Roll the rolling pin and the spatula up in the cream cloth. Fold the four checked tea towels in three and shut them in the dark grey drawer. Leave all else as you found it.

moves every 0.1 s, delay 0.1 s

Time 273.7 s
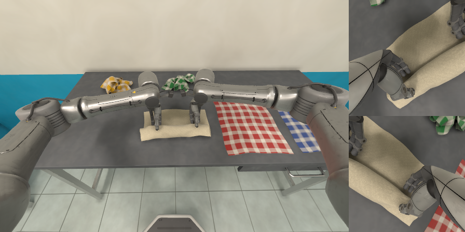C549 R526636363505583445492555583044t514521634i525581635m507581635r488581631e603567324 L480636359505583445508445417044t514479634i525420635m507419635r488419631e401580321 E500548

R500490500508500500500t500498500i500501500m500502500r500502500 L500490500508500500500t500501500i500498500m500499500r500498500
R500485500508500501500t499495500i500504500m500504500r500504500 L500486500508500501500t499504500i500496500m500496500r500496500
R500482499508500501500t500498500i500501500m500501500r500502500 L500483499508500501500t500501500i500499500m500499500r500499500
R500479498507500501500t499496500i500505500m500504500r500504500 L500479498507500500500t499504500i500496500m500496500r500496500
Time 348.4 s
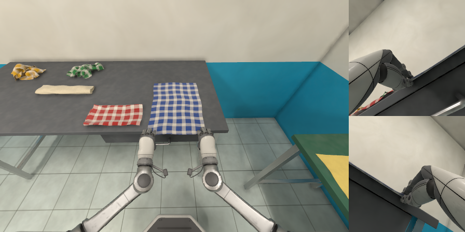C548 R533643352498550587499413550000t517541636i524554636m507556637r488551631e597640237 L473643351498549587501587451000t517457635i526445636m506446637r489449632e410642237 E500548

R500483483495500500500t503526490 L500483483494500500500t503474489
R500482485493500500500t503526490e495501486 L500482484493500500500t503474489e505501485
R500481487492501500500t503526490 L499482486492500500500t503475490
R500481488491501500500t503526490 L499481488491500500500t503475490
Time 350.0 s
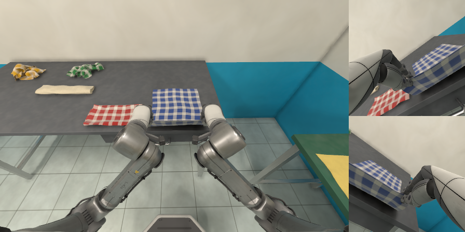C548 R533615353499590544498456590000t517542635i524554636m507556637r488551631e584640264 L473615352500590544501544410000t517457635i526445636m506446637r489449632e427642262 E500548

R500493523488500500500t503526490 L499492523488499500500t503475490e500480547
R500495512492500500500t503526490 L499495513493499500500t503475490e498486528
R500497503t503526490 Lt503475490
Rt503526490 L500498498t503475490
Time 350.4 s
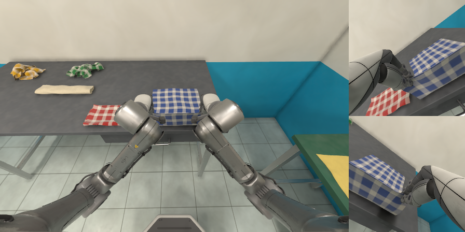C549 R533613360499595530498470595000t517542635i524554636m507556637r488551631e579635280 L473613360500595531502531405000t517457635i526445636m506446637r489449632e427635280 E500548

Rt503525490 Lt503475490
Rt503526490 Lt503475490
Rt503526490 Lt503475490
R500499499t503526490 Lt503475490
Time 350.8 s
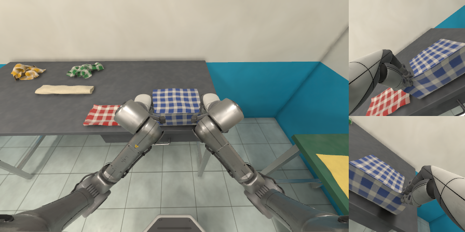C549 R533613361499595531498469595000t517542635i524554636m507556637r488551631e579635280 L473613360500595531502531405000t517457635i526445636m506446637r489449632e427635281 E500548

Rt503526490 Lt503475490
Rt503526490 Lt503475490
Rt503526490 Lt503475490
Rt503526490 Lt503475490
R500500503498500500500t503526490 L499499503498500501500t503475490
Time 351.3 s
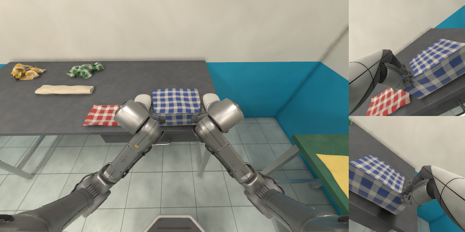C549 R533613361499595531498469595000t517542635i524554636m507556637r488551631e579635280 L473613360500595531502531405000t517457635i526445636m506446637r489449632e427635281 E500548

R500500512494500500500t503526490 L499500512493500500500t503475490
R500501522490500500500t503526490 L500502522489500500500t503475490e505486527
R500502530488500500500t503526490 L500503530488500500500t503475490e500480533
R499503534487500500500t503525490 L499503533488500500500t503475490e496476535
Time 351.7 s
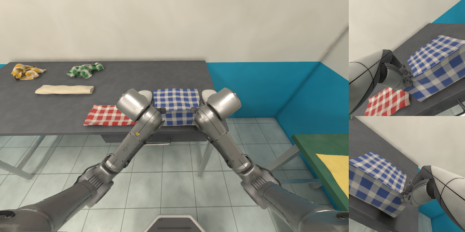C548 R533614367499598520498480598000t517542635i524554636m507556637r488551631e577632286 L473614366499598520502520402000t517457635i526445636m506446637r489449632e429632287 E500548

R499503534488500500500t503525490 L498503534488500500500t503475490e500477532
R499506534488500499500t503525490 L498505534488500500500t503475490e506478528
R500512534486500499500t503525490 L499511534486500499500t503475490e510479526
R501517533485500500500t503525490 L500518533485500499500t503475490
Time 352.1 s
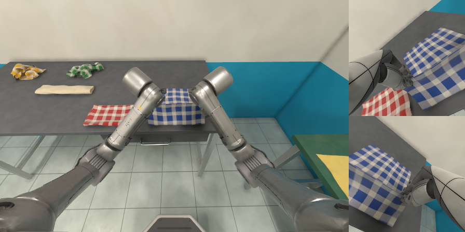C549 R532617382500600500498500600000t517542635i524554636m507556637r488551631e572624300 L473617380499600501502501400000t517457635i526445636m506446637r489449632e430623300 E500548

R500522531485500500500t503525490 L500523531485500500500t503475490
R499524527487500500500t503525490e498477523 L499524527486500500500t503475490e501477522
R500524521490500500500t503525490e504479519 L498524521489500500500t503475490e495479518
R501523517492500500500t503525490e501484514 L498523517492500500500t503475490e499485513
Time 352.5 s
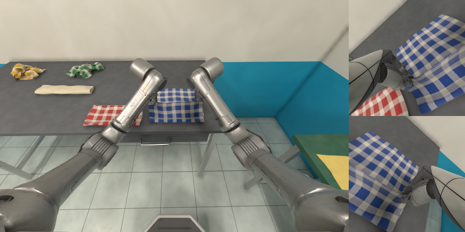C549 R532627393500597478498522597000t517542635i524554636m507556637r488551631e569614310 L472627392500597478502478403000t517457635i526445636m506446637r489449632e433613310 E500548

R501522514493500500500t503525490 L499522514494500499500t503475490e505489510
R500521512494500500500t503525490 L499521512494500500500t503475490
R500518510494500500500t503525490 L499518510493500500500t503475490
R500513507495500500500t503525490 L500513507494500500500t503475490
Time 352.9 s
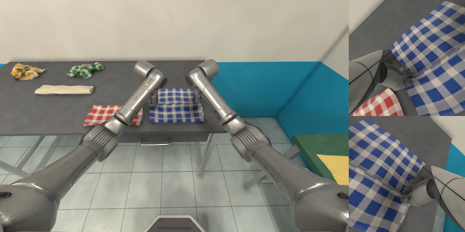C549 R532637399500594466498534594000t517542635i524554636m507556637r488551631e568608315 L472637398500594466502466406000t517457635i526445636m506446637r489449632e434608315 E500548

R501505502497500499500t503525490 Lt503475490
Rt503525490 Lt503475490
R500498498501500500500t503525490 Lt503475490
Rt503525490 Lt503475490
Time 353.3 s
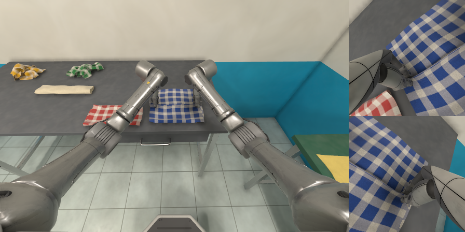C549 R532639400501593462498538593000t517542635i524554636m507556637r488551631e566605317 L472639399500593462502462407000t517457635i526445636m506446637r489449632e436605317 E500548

Rt503525490 Lt503475490
Rt503525490 Lt503475490
R500500500t503525490 L499500500t503475490
Rt503525490 L499500500t503475490
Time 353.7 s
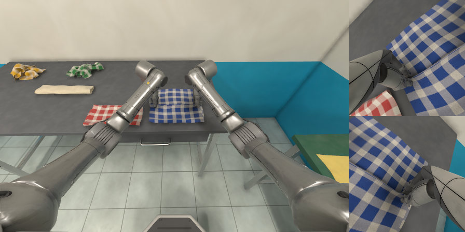C549 R532639400501593463498537593000t517542635i524554636m507556637r488551631e566605317 L472639399500593463502463407000t517457635i526445636m506446637r489449632e436605317 E500548

Rt503525490 Lt503475490
Rt503525490 L500499499t503475490
Rt503525490 Lt503475490
Rt503525490 Lt503475490
Rt502520492i498489495m499492495r500502500 Lt502480492i497512495m501506496r500498500
Rt501509496i501500499m499499497r500507500 Lt501492496i499500499m501499497r500493500
Rt500499499i501509501m499505498r500509500 Lt500503499i499491501m500493499r500491500
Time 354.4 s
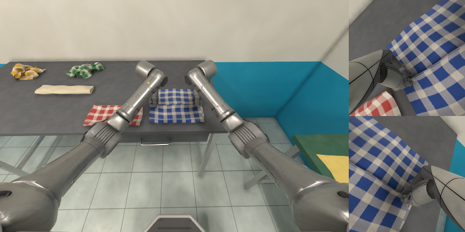C549 R532639401501593463498537593000t517542635i524554636m508556637r488552631e566605317 L472639399500593463502463407000t517457635i526445636m506446637r489448631e436605317 E500548

Rt500497499i501509500m499506499r500509500 Lt499504499i499491500m500493499r500491500
Ri501511499m499506499 Lt499504500i499491499m500493500
R500498499i501506498m500503500 Li500495498m500497500
Ri500502500m500501500 Lt500501500i500499499
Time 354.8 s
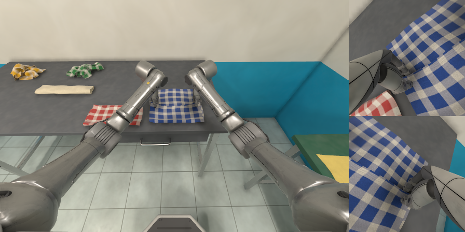C549 R532639401501593463498537593006t517539634i525561636m506562635r488562631e566605317 L472639399500593463502463407006t517461634i525438636m507438635r489438631e436605317 E500548

Rt500498500i500501500m500501500r500503500 Lt500501500i501500500m500499500r500498500
Rt499496500i500502500m500503500r500504500 L500498499t499503500i500498500m500497500r500496500
R500499500i500502500 L500498500
hold
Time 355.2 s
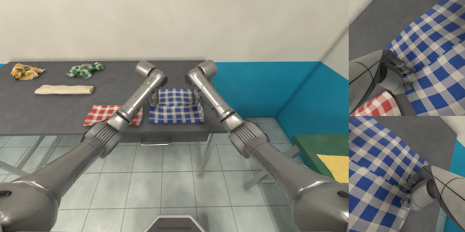C549 R532639401501593463498537593012t516537634i525565635m506565635r488565631e566605317 L472639399500593463502463407011t516463634i525436635m507436635r489435631e436605317 E500548

Rt500499500i500501500m500501500r500502500
R500498499t500497500i500503500m500503500r500503500 L500498499t499503500i500497500m500497500r500497500
R500497499t500499500i500501500m500501500r500501500 L500497499t500501500i500499500m500499500r500499500
R500496500t499496500i500504500m500504500r500504500 L500497500t499504500i500496500m500497500r500496500
